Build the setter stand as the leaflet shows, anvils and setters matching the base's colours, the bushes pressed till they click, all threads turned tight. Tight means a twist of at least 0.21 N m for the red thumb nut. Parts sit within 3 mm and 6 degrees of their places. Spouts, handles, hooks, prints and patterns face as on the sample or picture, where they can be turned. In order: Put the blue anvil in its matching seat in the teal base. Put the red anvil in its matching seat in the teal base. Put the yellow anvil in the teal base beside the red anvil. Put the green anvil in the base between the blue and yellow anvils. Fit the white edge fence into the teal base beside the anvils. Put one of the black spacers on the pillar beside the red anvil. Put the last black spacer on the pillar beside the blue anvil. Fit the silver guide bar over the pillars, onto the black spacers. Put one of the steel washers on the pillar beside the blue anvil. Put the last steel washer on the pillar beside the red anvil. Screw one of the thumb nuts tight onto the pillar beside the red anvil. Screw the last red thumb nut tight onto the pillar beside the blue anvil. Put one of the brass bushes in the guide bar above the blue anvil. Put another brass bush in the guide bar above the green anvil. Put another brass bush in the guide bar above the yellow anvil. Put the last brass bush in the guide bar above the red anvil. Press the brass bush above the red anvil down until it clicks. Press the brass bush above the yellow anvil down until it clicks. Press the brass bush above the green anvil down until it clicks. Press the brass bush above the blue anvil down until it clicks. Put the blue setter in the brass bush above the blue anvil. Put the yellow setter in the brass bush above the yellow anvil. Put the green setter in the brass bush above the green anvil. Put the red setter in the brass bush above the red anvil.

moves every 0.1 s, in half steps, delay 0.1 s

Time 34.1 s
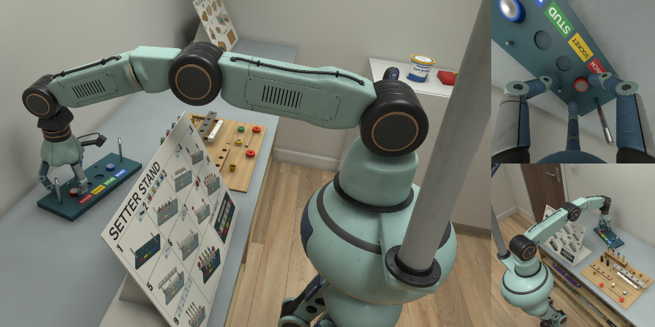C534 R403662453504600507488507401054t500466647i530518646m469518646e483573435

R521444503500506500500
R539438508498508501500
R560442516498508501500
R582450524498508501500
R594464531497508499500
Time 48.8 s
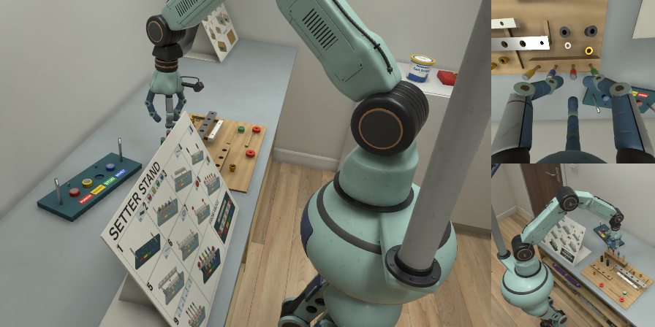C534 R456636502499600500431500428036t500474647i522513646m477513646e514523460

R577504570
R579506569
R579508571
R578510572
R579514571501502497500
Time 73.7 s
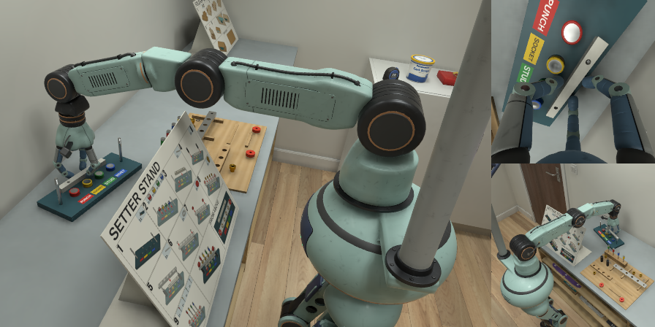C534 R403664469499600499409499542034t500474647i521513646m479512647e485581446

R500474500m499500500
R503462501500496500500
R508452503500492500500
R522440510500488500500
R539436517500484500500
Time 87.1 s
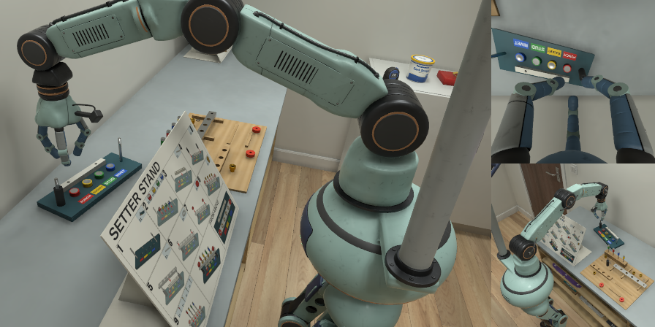C534 R409634447501600500433501426032t500476646i521512647m479512646e490544434

R584500567499502498500
R584502567
R583504565500502500500
R583506565
R584508567502502499500
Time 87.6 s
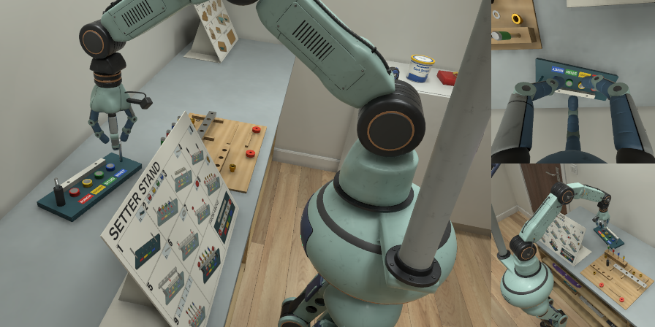C534 R430633464501600499432500427032t500476646i521512647m479512646e503526442

R581508566
R582510568500502500500
R584514567
R583516565
R577520561500502500500
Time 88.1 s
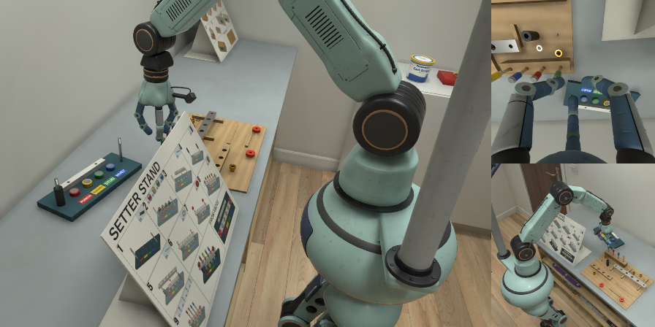C534 R455636484500600500430500428032t500476646i521512647m479512646e514518451

R571524558
R560528549502502499500
R550532541
R535536528500502500500
R521536517
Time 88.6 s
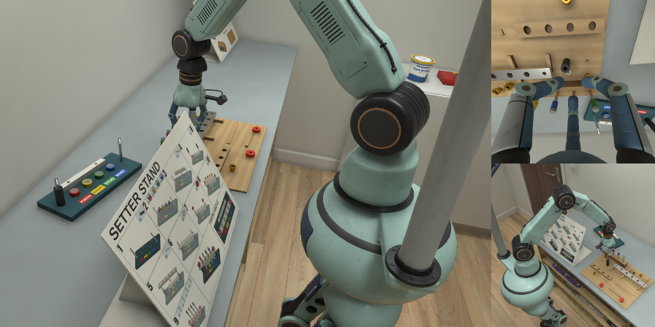C534 R473643499499600500429500429032t500476646i521512647m479512646e520517460

R509532509
R503526503
R500518500
R499512498
R500508500
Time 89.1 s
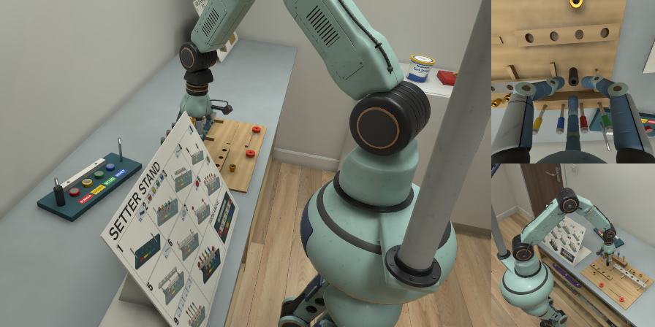C534 R476652502499600500429499430032t500476646i521512647m479512646e518522464

R500504500
hold
hold
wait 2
R498506501
R498514501502500499500
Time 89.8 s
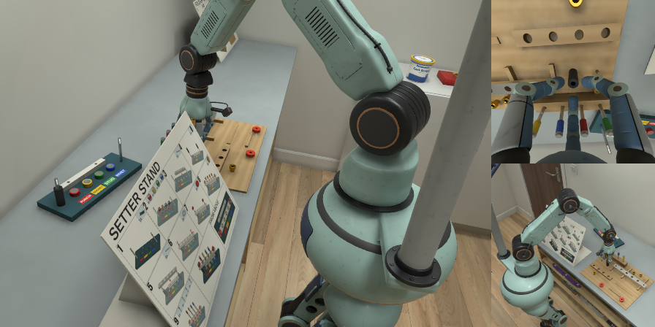C534 R476653502499600500429500430032t500476646i521512647m479512646e518522465

R498522501
R500524500
R502522499
R500516500
R500510500
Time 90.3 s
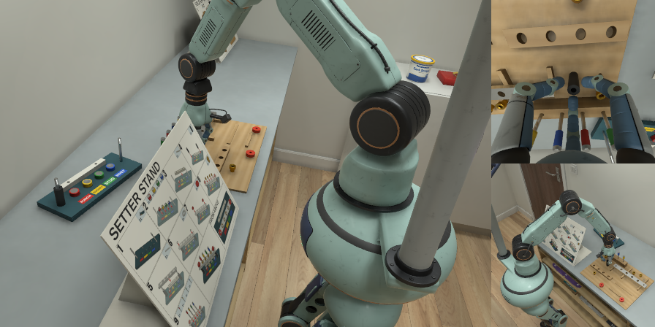C534 R476658502500600501429500430032t500476646i521512647m479512646e516526466

hold
hold
R500500500
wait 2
Rt500504500i496498500m504498500
hold
Rt500504500i496498500m504498500
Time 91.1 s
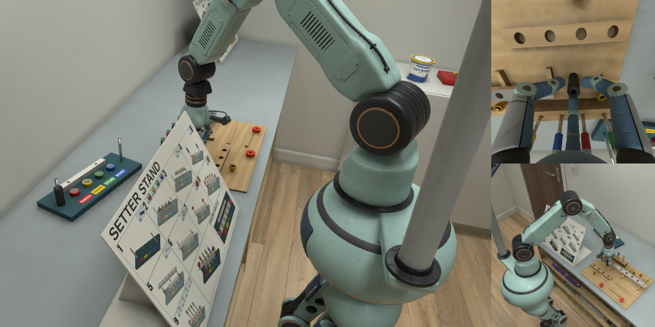C534 R476659502500600501429500430030t500477646i520511647m480512646e515526466

Rt500504500i496497500m504498500
Rt500504500i496497500m504498500
Rt500504500i496497500m504497500
Rt500504500i495498500m504497500
Rt500501500i498499499m501499499
Rt500504498i494497496m505497497
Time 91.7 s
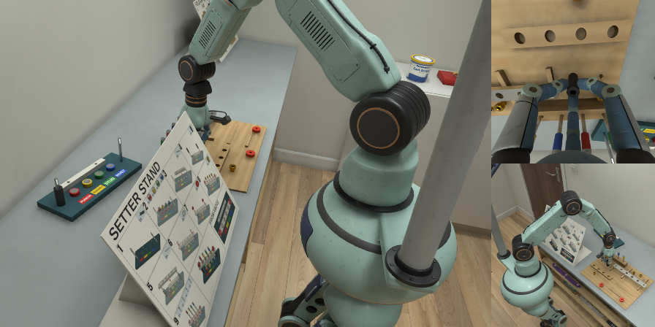C534 R476659502500600501429500430017t500484647i514508647m486508647e515526466

Rt500507496i490494494m510495494
R500494500t500508496i489493494m511494494
R500482500
R500468500
R500456500
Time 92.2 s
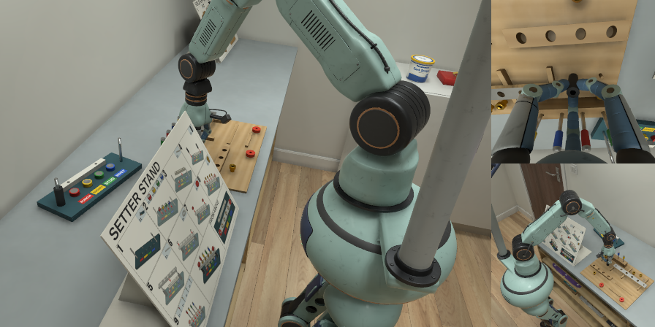C534 R476657502500600501429500430014t500485646i513507646m487508646e516525466

R497442499
R490428498
R471422494
R447426490500498500500
R424438484500496500500
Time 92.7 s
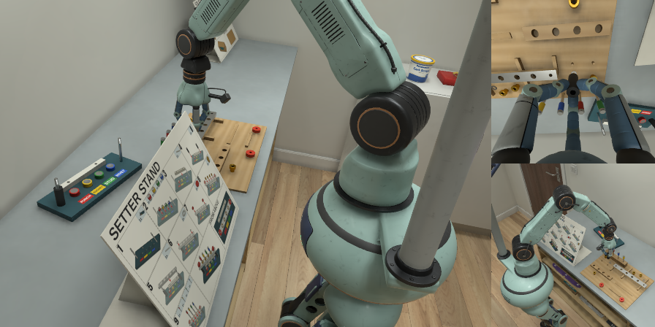C534 R473640501499600501429500430014t500485646i513507646m487508646e521516460

R410450482
R402466479499498498500
R398478479498496501500
R398486479
R405494480500498500500
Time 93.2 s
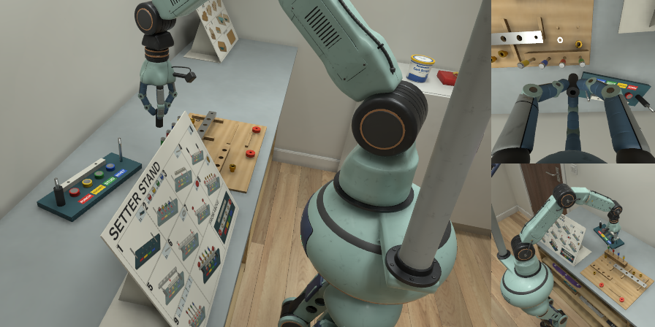C534 R449628496500600500431500428014t500485646i513507646m487508646e513521456

R415502482500498500500
R430508486
R447514490501498502500
R464524494501496502500
R480528496
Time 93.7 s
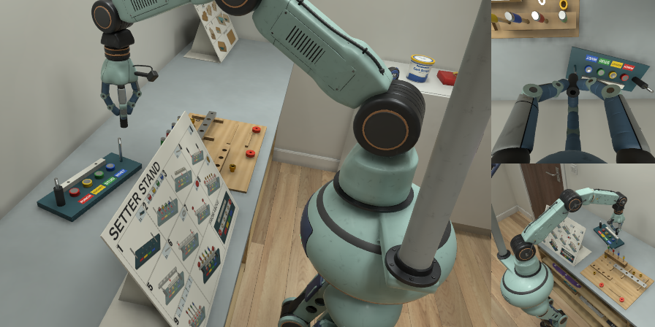C534 R428628491501600500432500427014t500485646i513507646m487508646e501536455

R493524499
R500518500
R501512502
R500508500
R500504500
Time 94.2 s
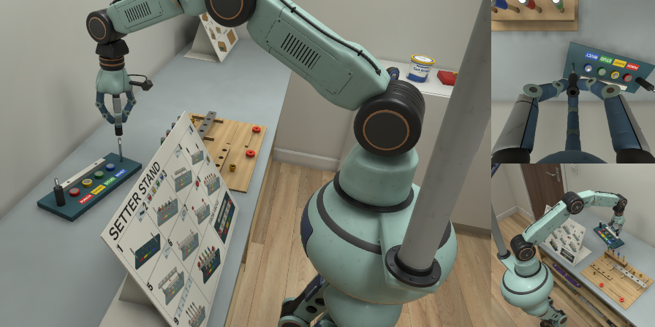C534 R425634491500600500433500425014t500485646i513507646m487508646e498541455

R500502500
Rm510496495
hold
hold
R500504500
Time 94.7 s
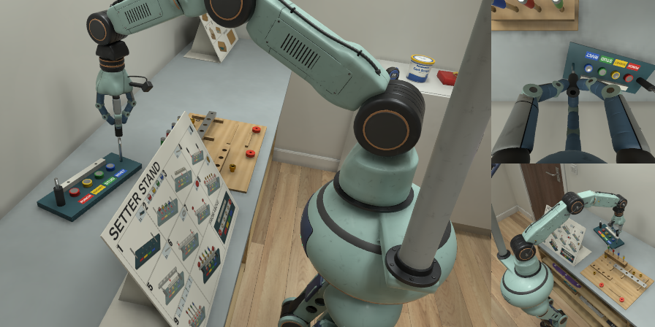C534 R425635491500600500433500425014t500485646i513507646m487508646e498541455

R500506500499500498500
R500508500501500497500
R497508499501500497500
R497508499
R500506500
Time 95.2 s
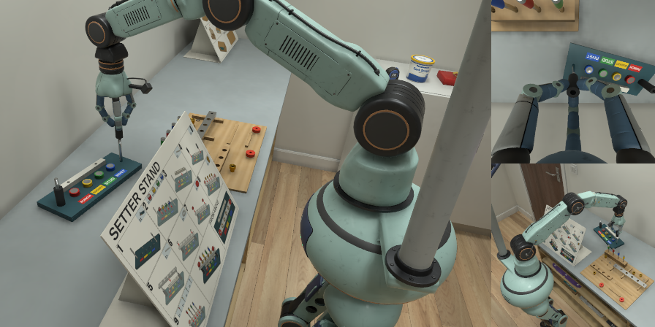C534 R425637491501600501433501425014t500485646i513507646m487508646e497543455

R500506500
R500504500
hold
Rm509495495
hold
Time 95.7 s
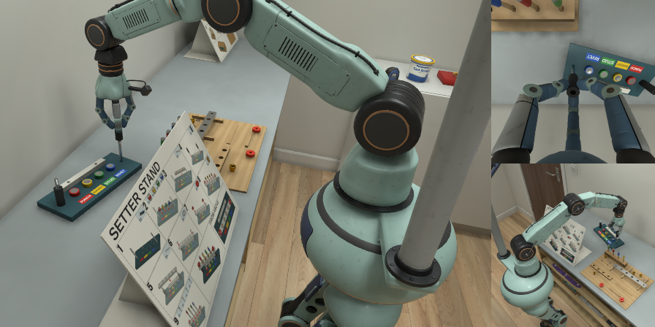C534 R424638491502600501433501425014t500485646i513507646m487508646e497544455

hold
R500508500
R500516500
R500524500
R500530500
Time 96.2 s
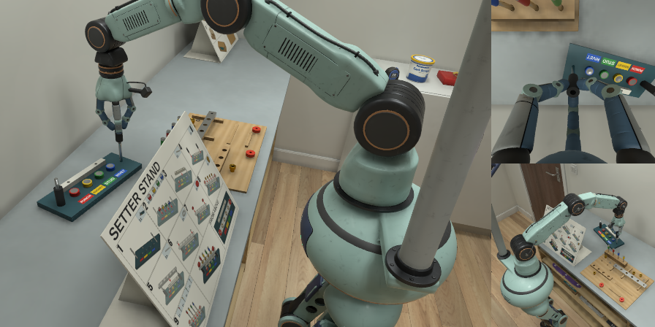C534 R424640491502600500433501425014t500485646i513507646m487508646e497545456

R500538500
R500544500
R500542500
R500536500
R500532500
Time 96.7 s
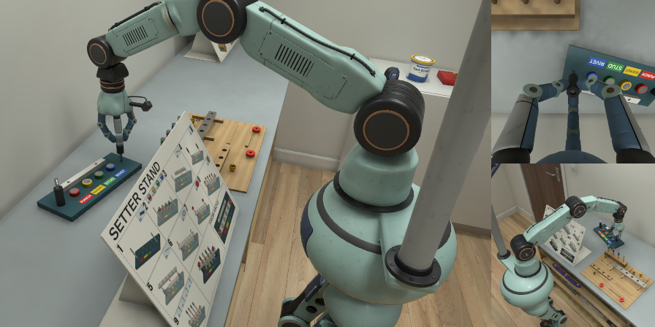C534 R425650491502600500433501425014t500485646i513507646m487508646e495550456

R500524500
R500518500
R500512500
R500506500
hold
